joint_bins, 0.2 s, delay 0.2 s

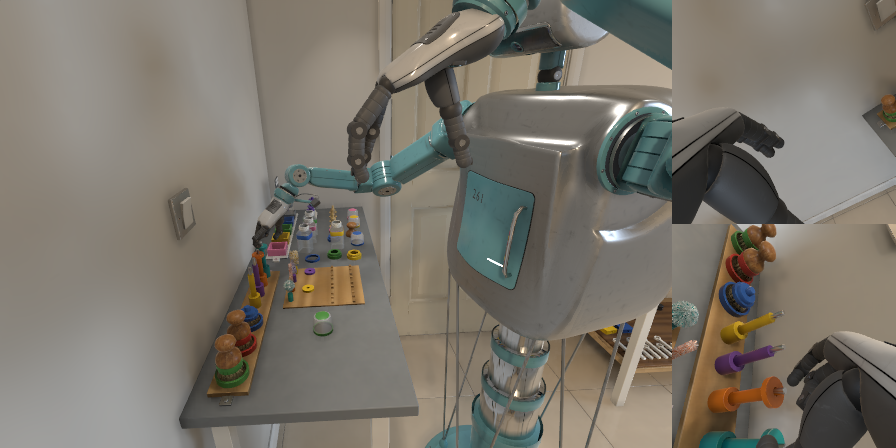R joints 35 45 -18 80 60 -62 -46, 570 -405 143, 24 -23 -94, 72 69 2, 36, tips 15 11 112, 15 82 113, 6 43 74. L joints 107 53 -56 121 86 -109 63, 396 231 492, 0 0 -100, -100 0 0, 96, tips 15 12 123, 21 -106 124, 4 -106 125. Torso joints 413. Base. Camera 550 569 570, -18 -91 -37, -98 22 -5

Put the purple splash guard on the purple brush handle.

110 138 137 129 158 123 86 97 128 128 128 128 128 128 128 128 128 128 128 128 128 128 128 128 255 128 128 128 128 128 128 128 128 128 128 128 128 128
